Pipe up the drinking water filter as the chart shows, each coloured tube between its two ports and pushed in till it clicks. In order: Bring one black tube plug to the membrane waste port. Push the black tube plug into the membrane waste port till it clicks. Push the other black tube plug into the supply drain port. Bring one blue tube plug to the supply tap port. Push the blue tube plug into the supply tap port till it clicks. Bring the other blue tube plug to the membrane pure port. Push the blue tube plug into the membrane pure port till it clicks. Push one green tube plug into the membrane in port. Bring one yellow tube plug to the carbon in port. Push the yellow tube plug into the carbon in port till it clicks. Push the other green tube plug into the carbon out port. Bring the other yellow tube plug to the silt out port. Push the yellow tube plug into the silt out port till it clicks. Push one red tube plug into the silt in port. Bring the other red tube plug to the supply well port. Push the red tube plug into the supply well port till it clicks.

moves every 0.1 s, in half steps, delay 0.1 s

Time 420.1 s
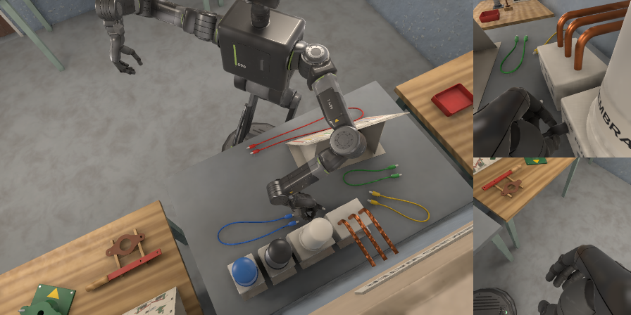C565 R393717457547588499426539445028t515525624i521569625m504568625r488569622l472571610e396708535 L560796320517587454410495457001t512461622i515436626m506454563r490458556l478458551e583710359

L507502487
L509502495
L508502502
L506502506
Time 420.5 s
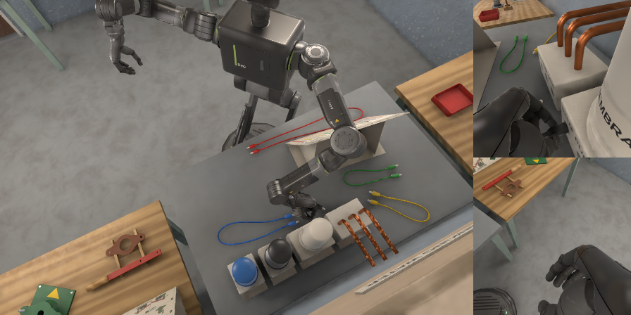C565 R393717457547588499426539445028t515525624i521569625m504568625r488569622l472571610e396708535 L560796320517587453410495457001t512461622i515436626m506454563r490457556l478458551e583710359

L504500507500500500500
hold
hold
hold
Lt503481492i504525491
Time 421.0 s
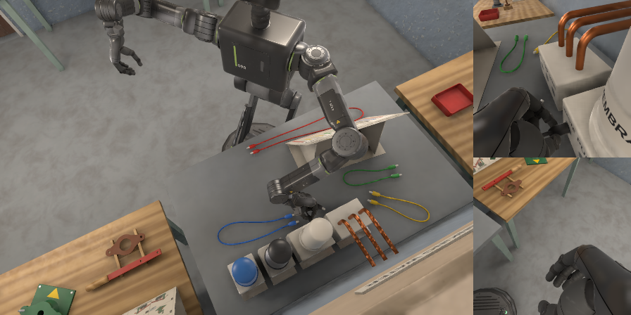C565 R393717456547588499426539445028t515525624i521569625m504568625r488569622l472571610e397708535 L560796320517587453410494457001t513461622i516437626m506454563r490457556l478458551e584710359

Lt499500500i500501500
Lt500501500i499499500
Lt499501499i497498499
Lt500500499i499498499
